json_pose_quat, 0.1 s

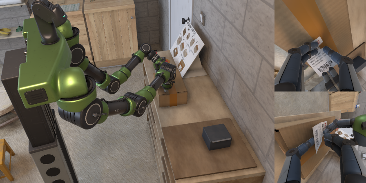R 608 333 144, 15 77 -61, 12 60 79, 22, tips 0 -20 146, 12 18 146, -12 19 146. L 641 401 124, 23 -25 -94, 62 -71 34, 12, tips 0 16 145, 12 -13 146, -12 -13 146. Base. Camera 112 -995 1193, 18 77 -61, 95 -29 -8
{"right": {"position": [0.608, 0.333, 0.144], "rotation": [0.043, 0.087, 0.894, 0.437], "gripper": 0.022, "thumb": [0.000, -0.020, 0.146], "index": [0.012, 0.018, 0.146], "middle": [-0.012, 0.019, 0.146]}, "left": {"position": [0.641, 0.401, 0.124], "rotation": [0.162, 0.922, 0.347, 0.064], "gripper": 0.012, "thumb": [0.000, 0.016, 0.145], "index": [0.012, -0.013, 0.146], "middle": [-0.012, -0.013, 0.146]}, "base": [0.000, 0.000, 0.000]}

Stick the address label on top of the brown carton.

{"right": {"position": [0.608, 0.331, 0.145], "rotation": [0.042, 0.087, 0.895, 0.436], "thumb": [0.000, -0.020, 0.145], "index": [0.012, 0.019, 0.146]}, "left": {"position": [0.640, 0.400, 0.117], "rotation": [0.162, 0.922, 0.346, 0.060], "gripper": 0.024, "thumb": [0.000, 0.016, 0.146], "index": [0.012, -0.024, 0.149], "middle": [-0.012, -0.026, 0.150]}}
